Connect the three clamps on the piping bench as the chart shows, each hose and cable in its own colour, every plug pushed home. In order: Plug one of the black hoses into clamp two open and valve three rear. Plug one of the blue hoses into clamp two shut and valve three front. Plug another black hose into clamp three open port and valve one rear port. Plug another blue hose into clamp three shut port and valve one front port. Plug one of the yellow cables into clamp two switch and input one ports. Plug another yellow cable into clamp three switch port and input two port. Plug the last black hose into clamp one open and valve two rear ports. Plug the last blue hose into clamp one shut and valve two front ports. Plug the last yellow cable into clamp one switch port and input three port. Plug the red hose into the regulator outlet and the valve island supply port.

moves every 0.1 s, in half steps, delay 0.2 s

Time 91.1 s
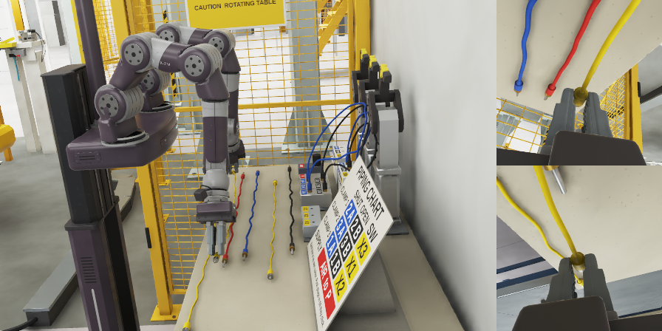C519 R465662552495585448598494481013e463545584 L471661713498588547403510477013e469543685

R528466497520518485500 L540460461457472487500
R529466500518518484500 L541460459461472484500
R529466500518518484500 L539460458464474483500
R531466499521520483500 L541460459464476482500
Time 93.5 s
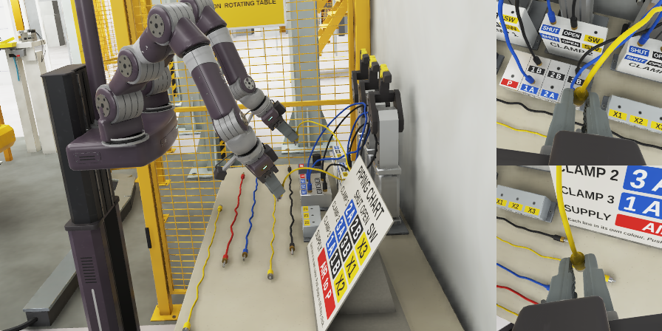C519 R507624556542584535540517410013e451519563 L525616647565575514510510401013e456515664

R521508575511506496500 L560522494492490488500
R516518591506504496500 L562538509494494493500
R513526602503502497500 L562546517495496496500
R510530608503502499500 L565550521
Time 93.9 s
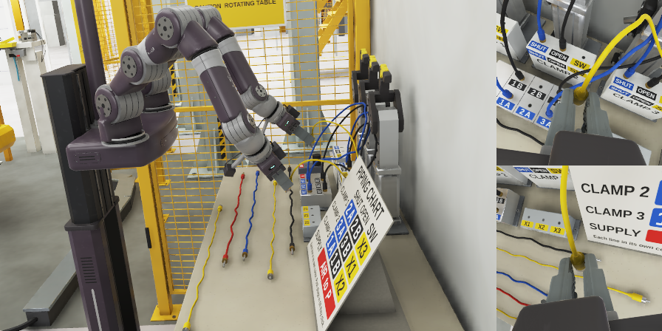C519 R513624569545578543536528411013e455521565 L537619643570569519523503403013e461524658

R509530610 L565552521497500497500
R508530607501502498500 L565552521
R507530604 L564552523499500497500
R506526597 L559548520497500497500
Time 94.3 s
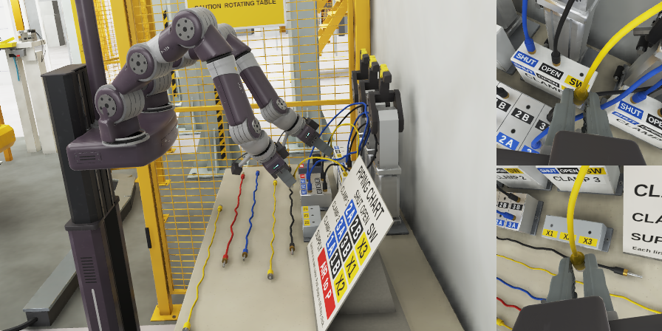C519 R516631593547577543534529411013e462523576 L552631647571568519525502403013e470538659

R503522580501500498500 L547540517
R500516557 L531526514
R498508534500500500500 L518514508
R498502514
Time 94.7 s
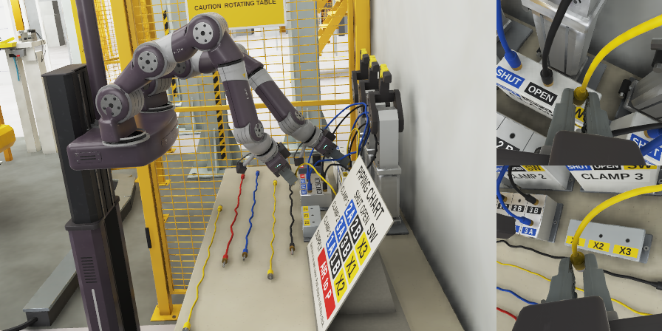C519 R518636610548576544534530411013e469527589 L564640650572567519525501403013e478553662

hold
hold
R497498501
hold
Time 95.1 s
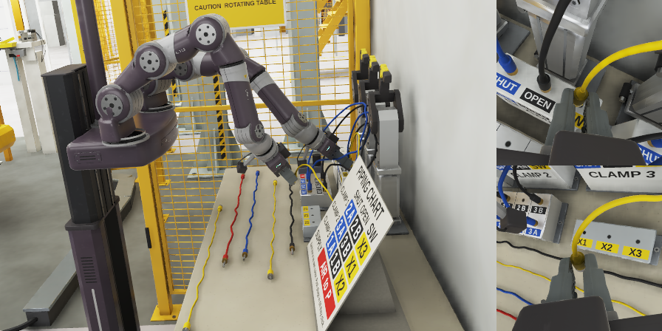C519 R518638615548576544534530411013e470528592 L566642650572567518525500403013e479556662

hold
L498498505
hold
hold
hold
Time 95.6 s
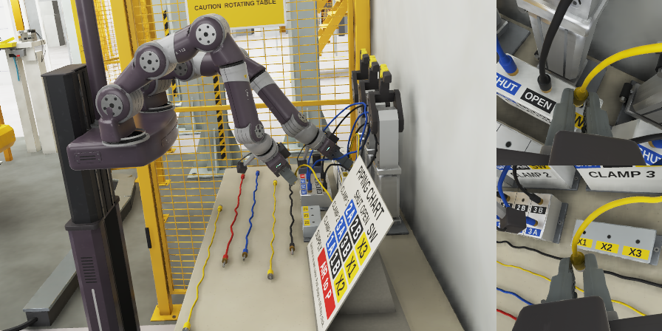C519 R518638615548576544534530411013e470528592 L566642651572567518525500403013e479556663

hold
hold
hold
L497498497501498498500
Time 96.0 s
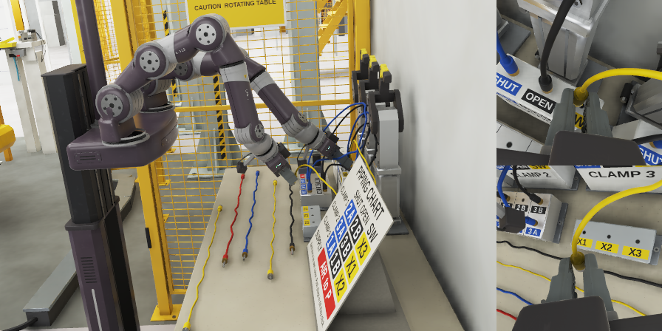C519 R518638615548576544534530411013e470528592 L566642651572567519525500403013e479556663

L498500495
L498500495499500497500
L499500493
L499498497501500498500
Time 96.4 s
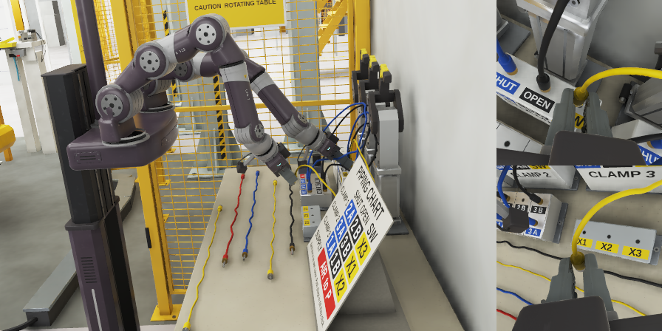C519 R518638615548576544534530411013e470528592 L566643650572566520526500403013e479557662

hold
L497498501
hold
hold
